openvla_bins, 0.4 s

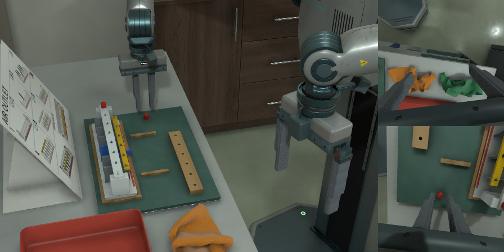R -129 -61 1664, 1 82 57, -97 14 -20, 28. L 213 106 1039, 1 82 57, 52 49 -70, 128. Base. Camera 958, 0 -82 -57

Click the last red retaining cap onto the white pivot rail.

129 140 137 128 128 128 55 128 128 128 128 128 128 255 128 128 128
